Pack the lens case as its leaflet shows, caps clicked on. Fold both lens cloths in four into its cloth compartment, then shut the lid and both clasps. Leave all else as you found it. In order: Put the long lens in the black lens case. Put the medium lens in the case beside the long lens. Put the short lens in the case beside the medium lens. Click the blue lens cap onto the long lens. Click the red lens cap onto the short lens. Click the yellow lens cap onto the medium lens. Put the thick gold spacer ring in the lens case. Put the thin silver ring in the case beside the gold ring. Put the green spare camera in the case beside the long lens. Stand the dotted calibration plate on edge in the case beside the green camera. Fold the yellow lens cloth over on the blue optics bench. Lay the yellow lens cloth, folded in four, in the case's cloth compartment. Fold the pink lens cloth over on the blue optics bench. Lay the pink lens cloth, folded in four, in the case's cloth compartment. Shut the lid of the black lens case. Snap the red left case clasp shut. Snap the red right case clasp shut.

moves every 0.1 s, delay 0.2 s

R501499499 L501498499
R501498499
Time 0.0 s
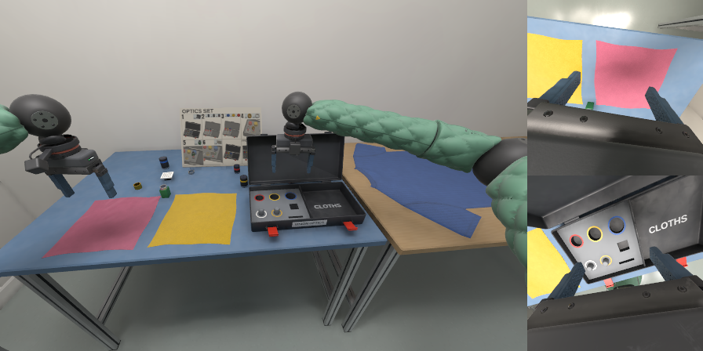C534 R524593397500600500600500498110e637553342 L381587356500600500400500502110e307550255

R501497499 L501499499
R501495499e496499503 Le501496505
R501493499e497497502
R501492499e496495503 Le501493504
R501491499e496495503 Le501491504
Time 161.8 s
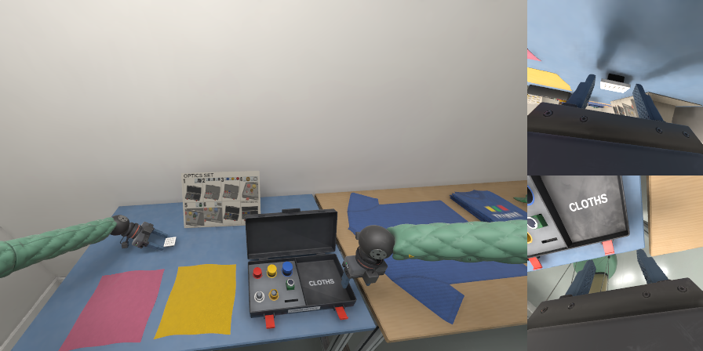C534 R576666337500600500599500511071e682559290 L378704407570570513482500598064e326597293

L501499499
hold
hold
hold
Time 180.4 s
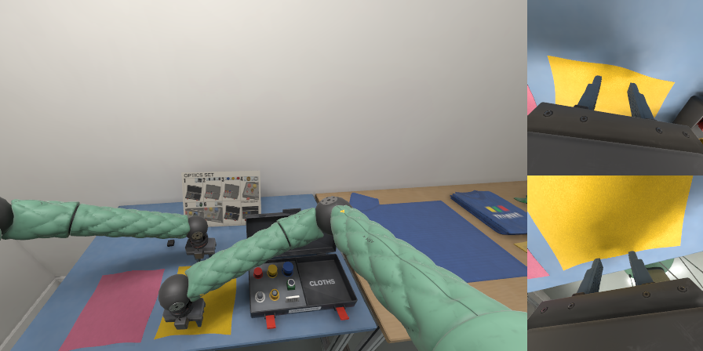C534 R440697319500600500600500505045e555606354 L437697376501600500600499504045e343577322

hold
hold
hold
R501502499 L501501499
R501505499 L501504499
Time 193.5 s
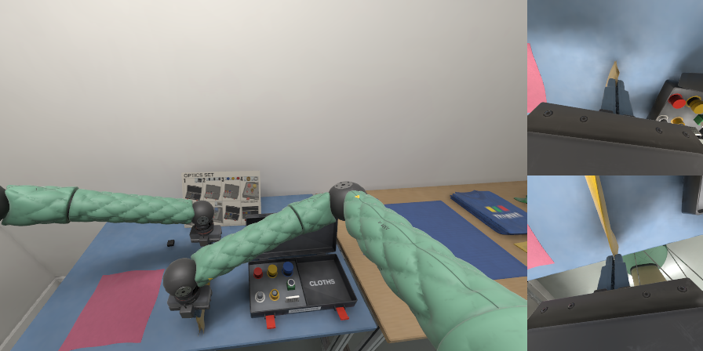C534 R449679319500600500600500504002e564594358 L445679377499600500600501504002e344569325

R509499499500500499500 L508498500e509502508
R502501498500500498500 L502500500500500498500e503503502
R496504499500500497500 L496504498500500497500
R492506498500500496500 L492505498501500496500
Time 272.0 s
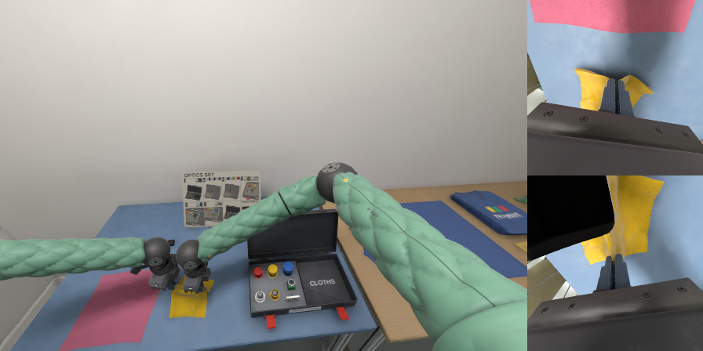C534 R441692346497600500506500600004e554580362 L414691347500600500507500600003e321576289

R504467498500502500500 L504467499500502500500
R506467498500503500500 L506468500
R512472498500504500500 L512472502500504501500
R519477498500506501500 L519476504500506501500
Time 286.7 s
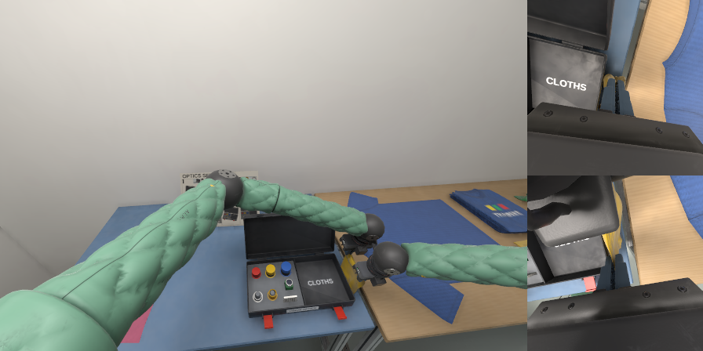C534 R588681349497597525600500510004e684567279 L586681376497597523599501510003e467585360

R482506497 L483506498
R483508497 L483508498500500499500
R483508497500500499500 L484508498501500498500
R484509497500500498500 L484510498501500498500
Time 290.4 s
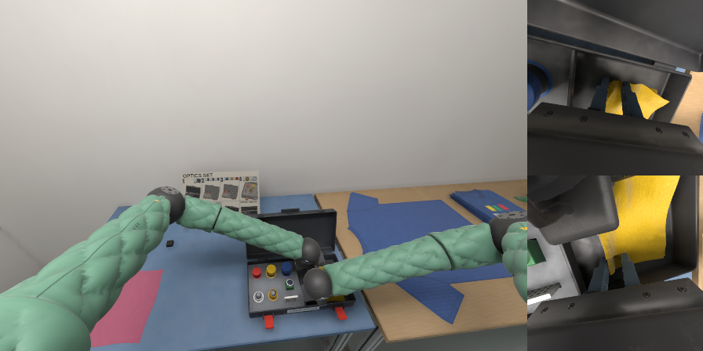C534 R553704345522593528596474509022e650591323 L551704373522594526596475510022e424600359

L499498499500500500510
hold
hold
hold
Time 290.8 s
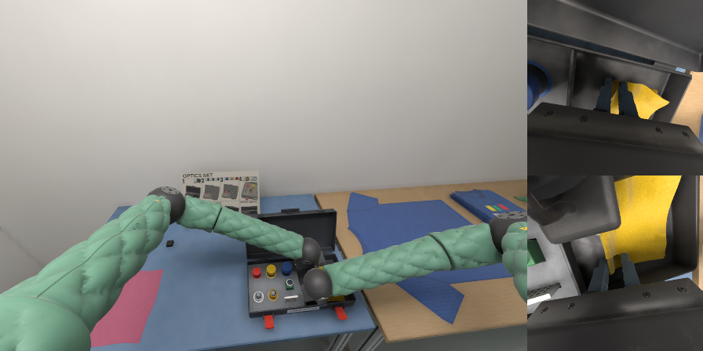C534 R553704345522593528596474509022e650591323 L551704373522594526596475510014e424600358

R498499499 L498499499
R494499498500500501500 L494499498500500501500
R489498498500500502500 L489498498500500502500
R487498498499500503500 L487497498500500503500
R486497498499500504500 L486497498500500504500
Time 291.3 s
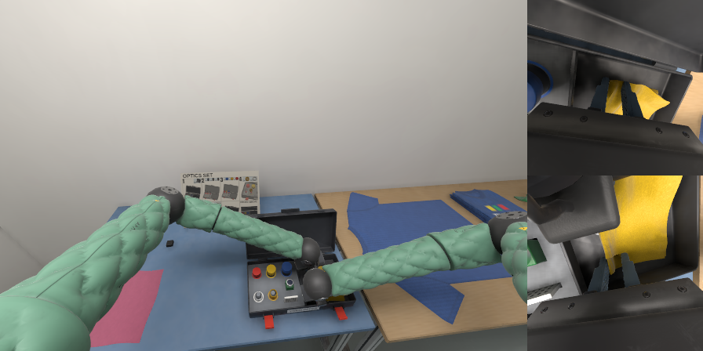C534 R552704345522593528596475509022e650592323 L550704373521594526596475510022e423600359

R488496497500500505500 L487496498500500505500
R490491497500500505500 L490492498500500505500
R493483498500500505500 L494483498500500505500
R496474499499500505500e510483497 L496474498499500506500
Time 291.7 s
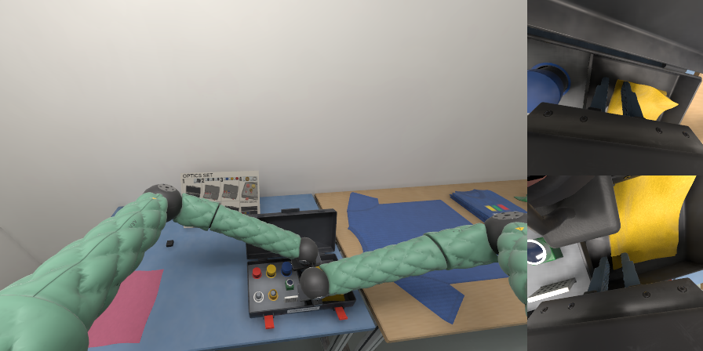C534 R548703345517595528598480509022e649593324 L545703372516595526598481510022e422597359

R497465498499500506500 L496464498499500507500
R497458498499500507500 L497458498498500507500e508471508
R497456497497500507500 L497456497497500507500e510468508
R497459497496500506500 L497458496495500507500
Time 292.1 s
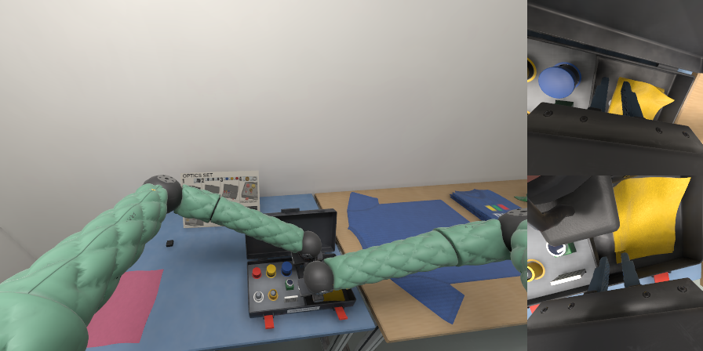C534 R546694344509596527599488509022e653587321 L543694372508596525599489510022e423589361

R496466497496500506500 L497465496494500506500
R496476497497500504500 L498475497495500504500
R498487498498500502500 L498487498
hold
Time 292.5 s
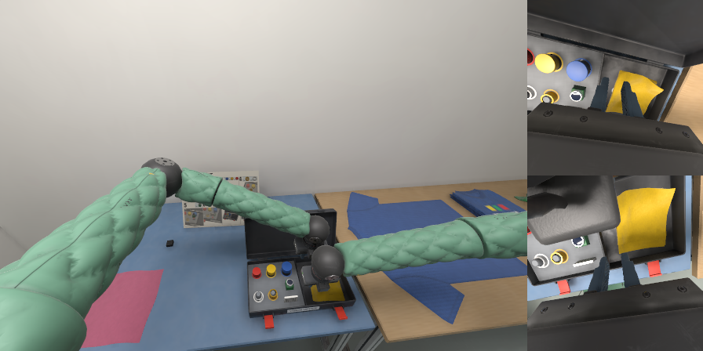C534 R544678343500597523600498510022e660578317 L542678371500598519599498510022e425577364

hold
hold
R492498496500500500503 L492498498500500500503
R483497494499500500506 L484497497500501500505
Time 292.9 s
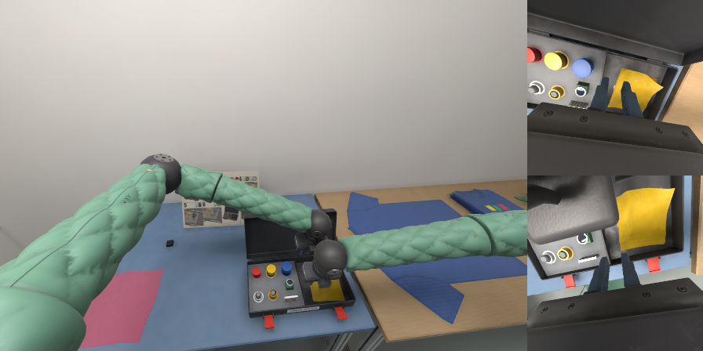C534 R544675343498598521600500510022e661576316 L542675370498599517599500510022e425575364

R473496492 L473495496499501500500
R465495490499501499500e472506528 L465494495499501500503
R459494487498501499500 L459494494
R454493486498501500505 L455494493499500500503
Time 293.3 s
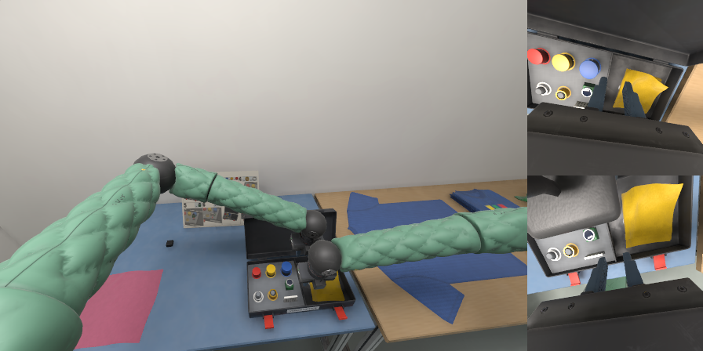C534 R538674342498598520600500509028e656578321 L536674370498599517600501509027e419574364

R454494486498501500500 L454494493e459493491
R454494486498501500503 L454493493499501500500e460490490
R454494486498501500500 L455493493499502500500
R454494485497501500503 L455494494498501500505
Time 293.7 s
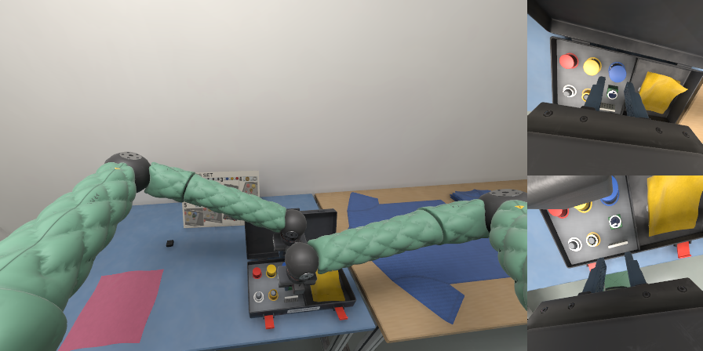C534 R522672336499598517600500508033e642582333 L519672367498599515600500509033e403571361

R453496486497501500500 L454497497498501500500
R452500486497501500500e451511523 L453501500497501500503
R453504487497501500500e451513519 L455504502497502500500
R453505487497502500505 L455504505497502500503
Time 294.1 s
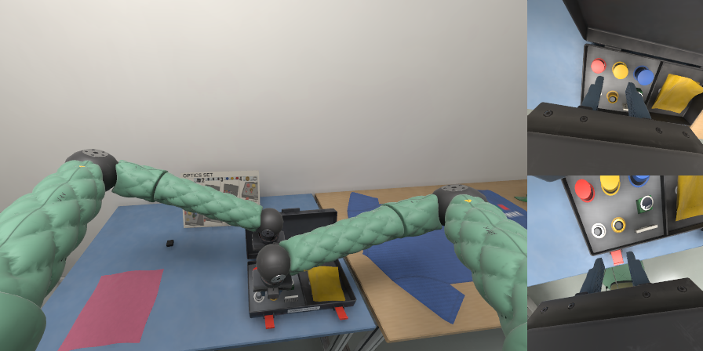C534 R503670331499599513600500506039e623587344 L501670366499599514600500507038e385567355

R453506486497502500500 L454506506496502500500
R454506487497502500500 L455506506496502500500
R455508488497502500500 L457509507496502501500e471497482
R456513488496502500500 L459512508497502501500
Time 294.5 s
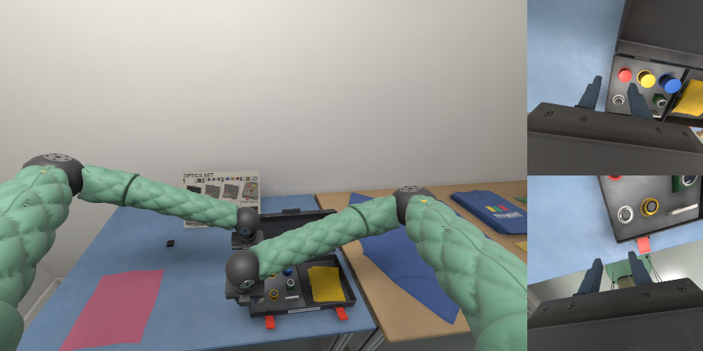C534 R484673326500600509600499504044e603594351 L483673367500600509600500504044e370566346

R460518491497502501500 L464518511497502500500
R463523493497502501500 L466523513497502500500
R469523495497501501500 L472523513497501500500
R474521496497501500500 L476520511498501501500
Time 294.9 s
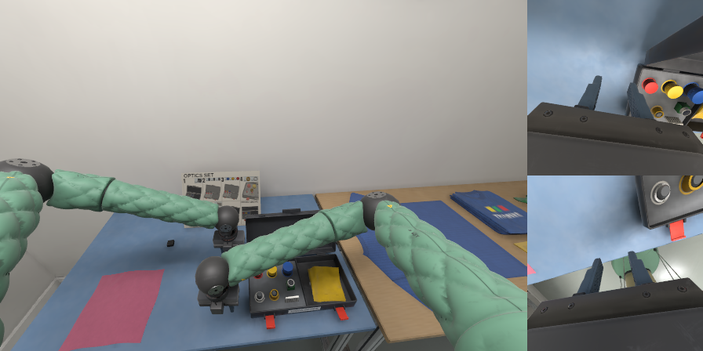C534 R466678322501600504600499501044e584602354 L466679371500600504600500501044e358566338

R481515497 L483515508498501500500
R488509497 L489509505
R495504497500501501500 L494503502
hold
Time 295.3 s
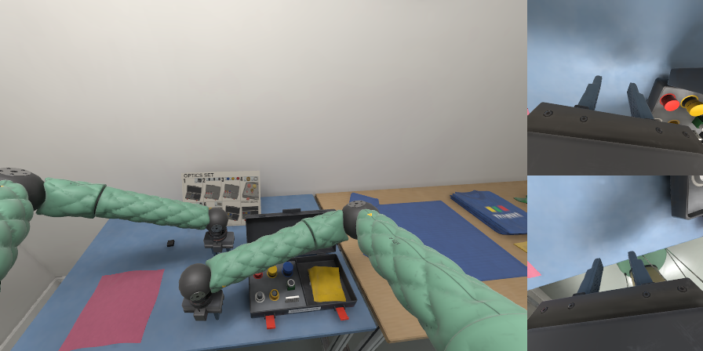C534 R455687320501600500600499499044e573609352 L456687376500600500600500500044e355570335

L501498499
hold
hold
hold
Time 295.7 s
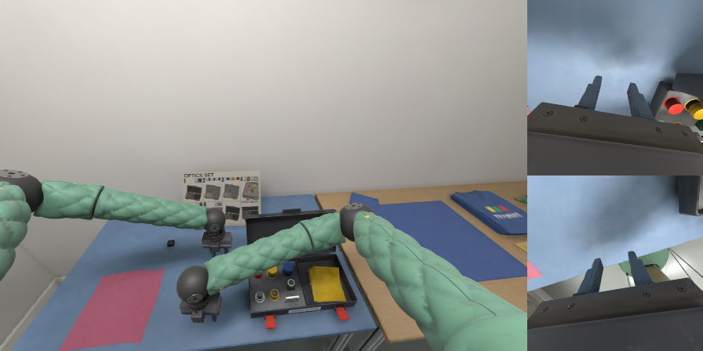C534 R454689320501600500600499498044e572610352 L454689377500600500600500499044e354570334

R501499500 L502499499
R502499500
hold
hold
hold
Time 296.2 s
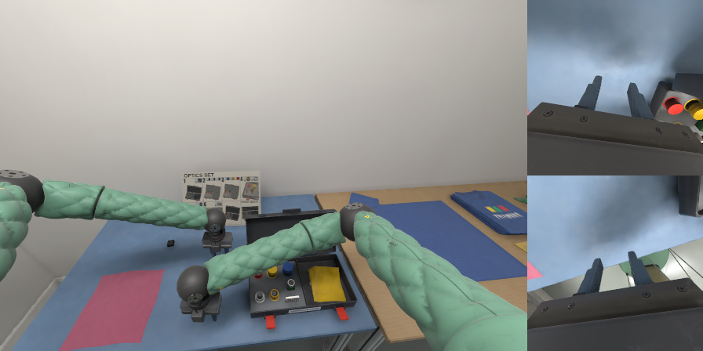C534 R454689320500600500600500498044e573610352 L455689377500600500600500499044e354570334

hold
B500504501
B500510502
L500499499 B500517504
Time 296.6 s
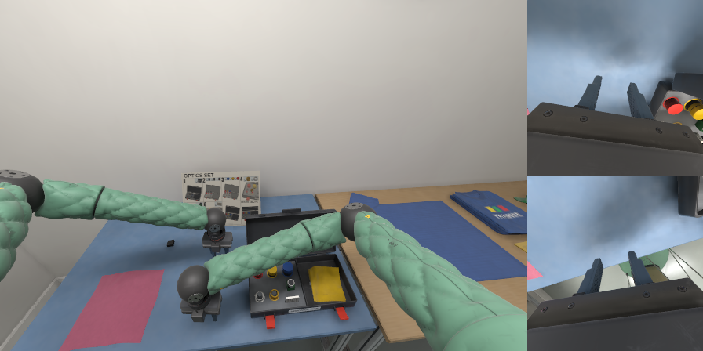C534 R454689320500600500600500498044e573610352 L454689377500600500600500499044e354570334

B500524506
B500531507
B500537508
B500543510
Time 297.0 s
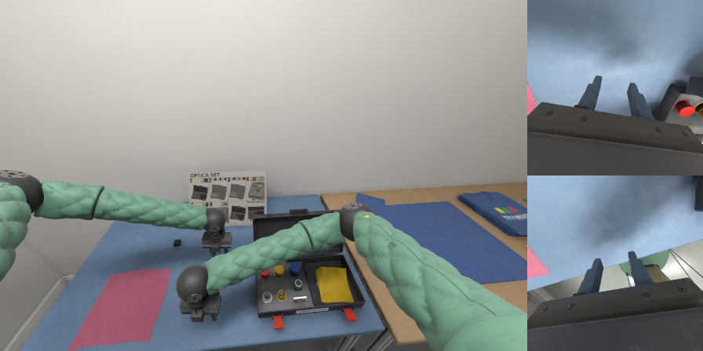C534 R453689320500600500600500498044e572610352 L454689377500600500600500500044e354570334

B499546511
B499550512
B500552512
B500553513
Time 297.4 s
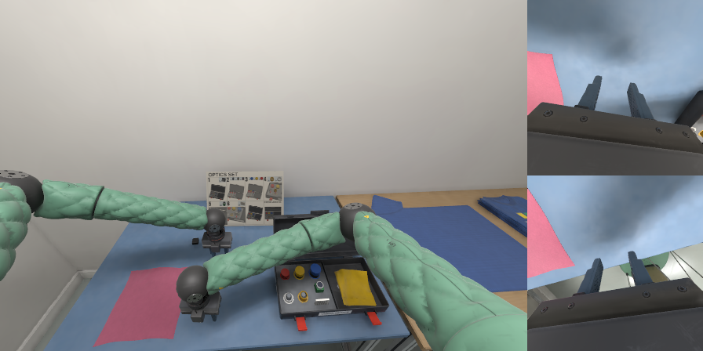C534 R453689320501600500600499498044e575610352 L454689377500600500600500499044e356570334

B499553513
B499552512
B500550511
B500546511
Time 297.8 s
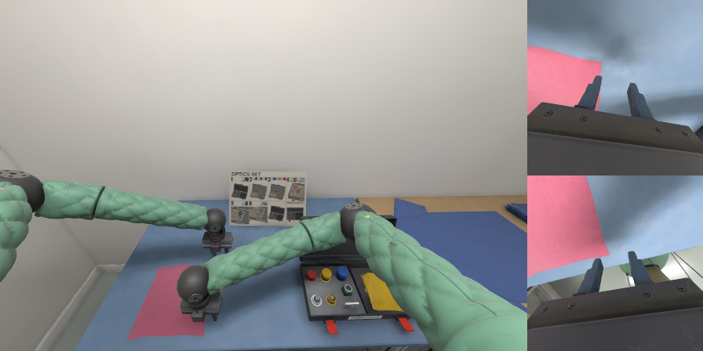C534 R454689320500600500600500498044e576610352 L455689377500600500600500499044e358570335

B499543511
R502498499 B499538509
B500531507
B500524506
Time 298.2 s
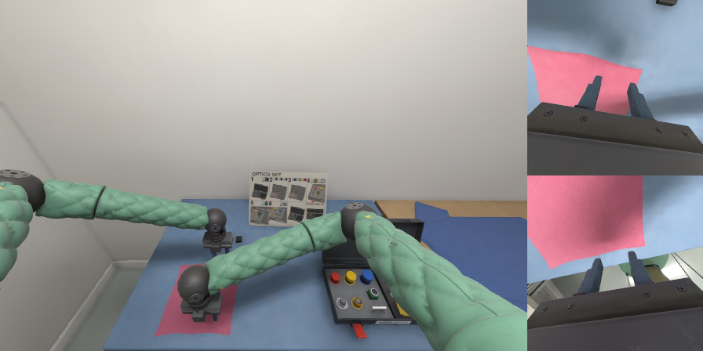C534 R454689320500600500600500498044e576610352 L455689377500600500600500499044e358570335

B500518505
B500510502
hold
hold
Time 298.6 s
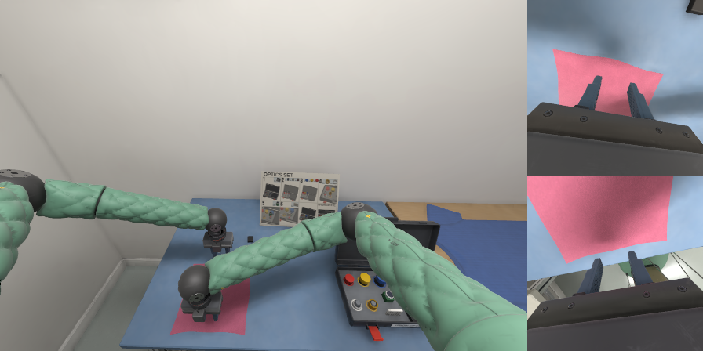C534 R455689320501600500600499498044e575610352 L456689377500600500600500499044e357570335

hold
hold
hold
R500504499 L499504499
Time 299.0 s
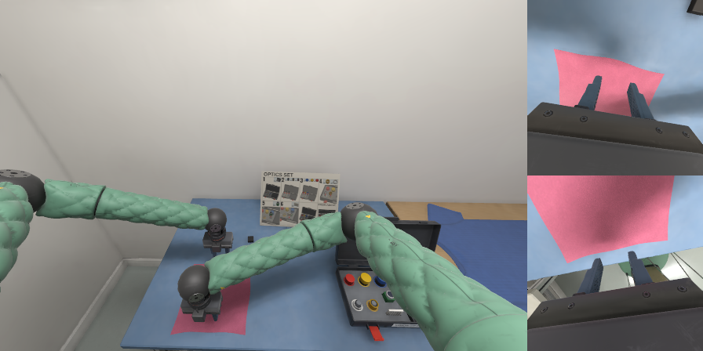C534 R454689320500600500600500498044e573610352 L455689377500600500600500499044e354570335

R501509499 L501509500
R501516500 L502515500500501500500
R501520500 L502519500
R501523499 L501523500
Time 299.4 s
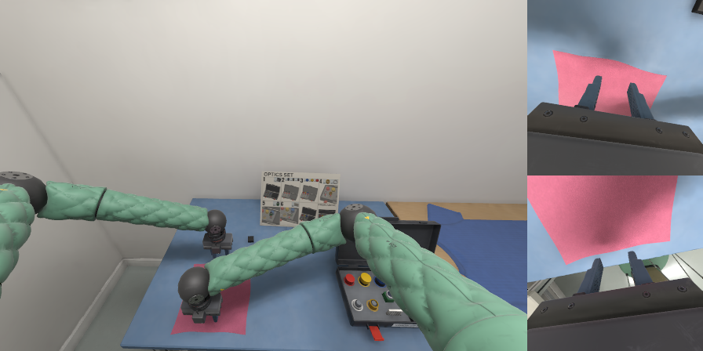C534 R454691320501600500600499498044e573611352 L455692378500600500600500499044e355572335

R501524499 L501524500
R500523500 L501523500501501500500
R500522500 L501522499e510513505
R501517499 L500516499
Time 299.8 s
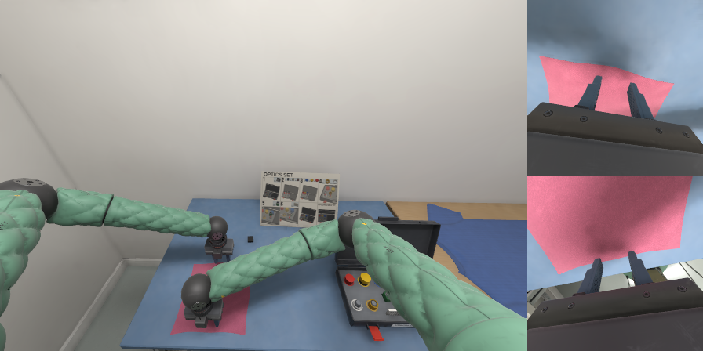C534 R454702321501600500600499498044e572616350 L455702378500600500600500498044e357577336

R502510498 L501509500
R501504499 L501503499
hold
R501499499500501500500
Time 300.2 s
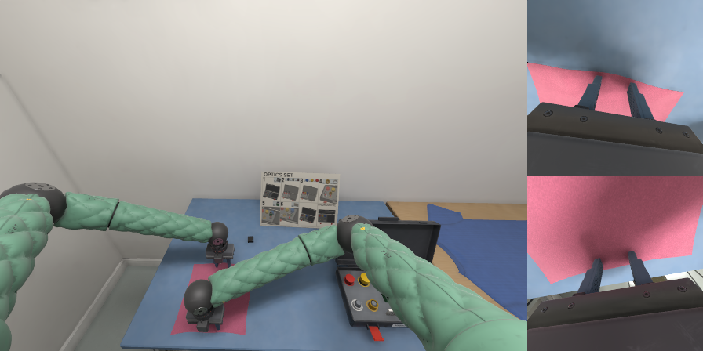C534 R454708321501600500600499498044e571619348 L455708378500600500600500498044e360581336

R501498499
L501499499
hold
hold
hold
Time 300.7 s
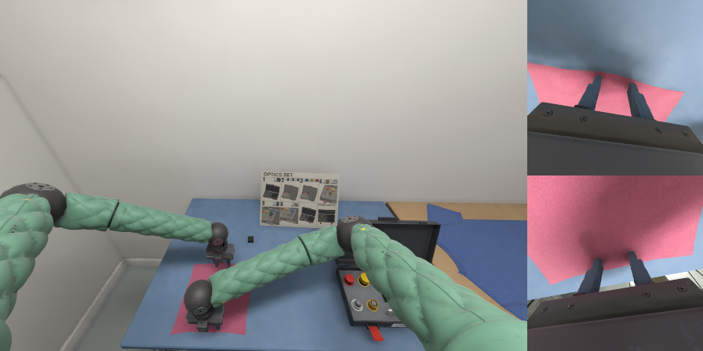C534 R454708321501600500600499498044e571620348 L455708378500600500600500498044e360581337

hold
L500498498
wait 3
R500500499 L501500499
R500501499501500500490 L501501499500500500490
L501501499
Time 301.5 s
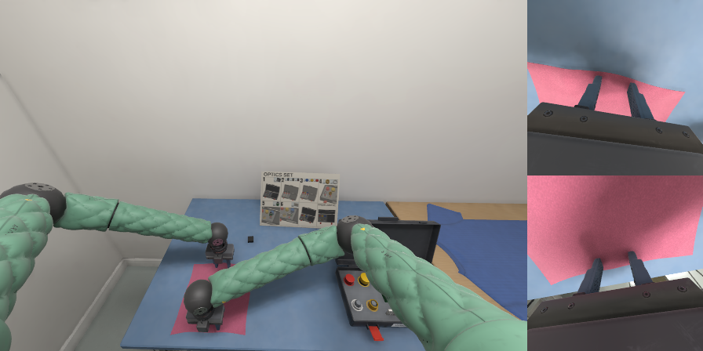C534 R454708321501600500600499498044e571620348 L454708378500600500600500498044e359581336

R501501499
hold
L501500499500500500497
hold
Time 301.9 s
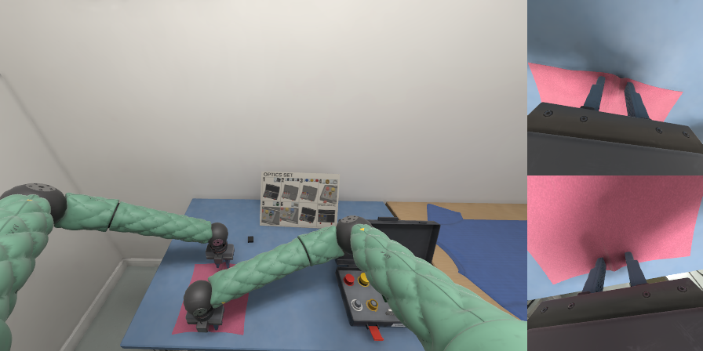C534 R453709321500600501600500498034e571620348 L454709378500600500600500498035e359581337

R502501499500500500490 L501500499500500500490
hold
R502501499500500500497
hold
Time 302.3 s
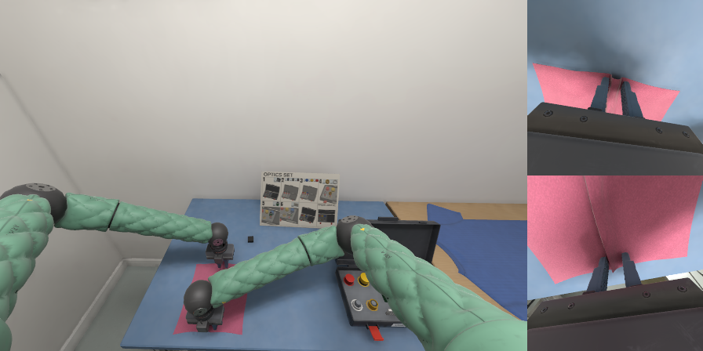C534 R453709321500600500600500498024e571620348 L455709378500600500600500498022e360581337

R501501499500500500490 L500500499500500500490
hold
hold
hold
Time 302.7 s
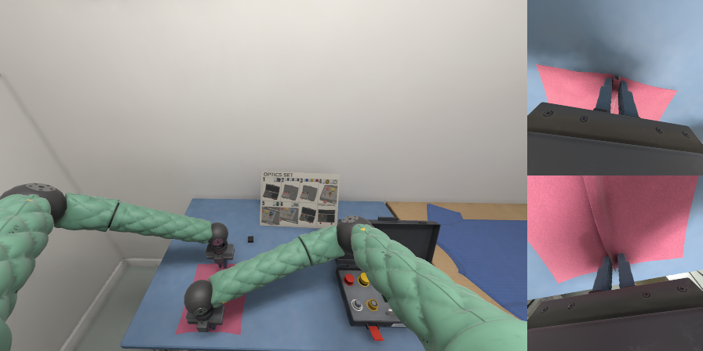C534 R453709321500600500600500498012e571620348 L454709378500600500600500498012e359581337

R501501499500500500494 L501500499500500500494
R501501499500500500494 L501500499500500500494
R501501499500500500495 L501500499500500500495
L501500499500500500495
L501500499500500500495
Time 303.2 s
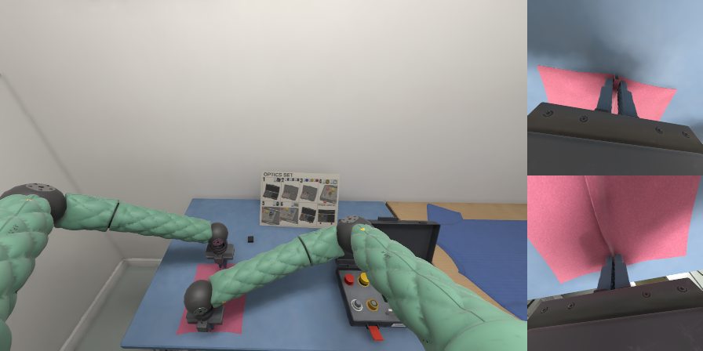C534 R453709321500600500600500498002e571620348 L455709378500600500600500498010e359581337

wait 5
R502499499 L500499499
L500498499
R501498499
hold
hold
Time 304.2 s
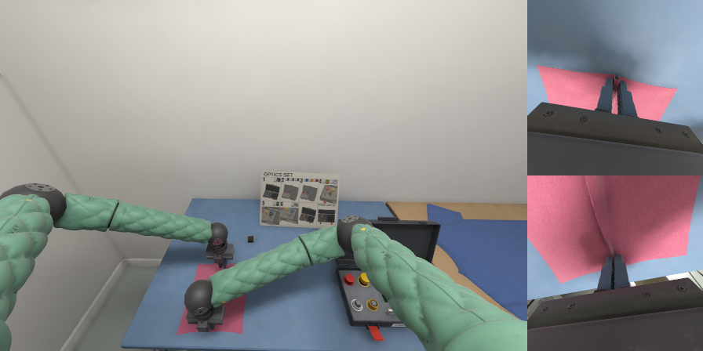C534 R454709321500600500600500498002e572620348 L454709378501600500600499498010e359581336

R501499498
hold
hold
hold
R501496499 L501496499
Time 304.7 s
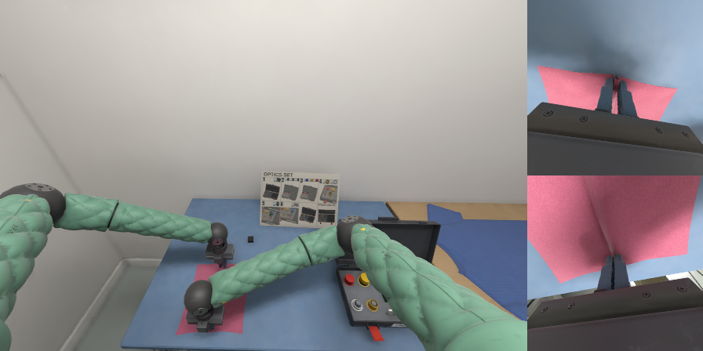C534 R454708321500600500600500498002e571620348 L454708378501600500600499498010e359581336

R501493499 L501493499
R501489499 L501489499
R501487499 L501486499
R500485499 L501485499
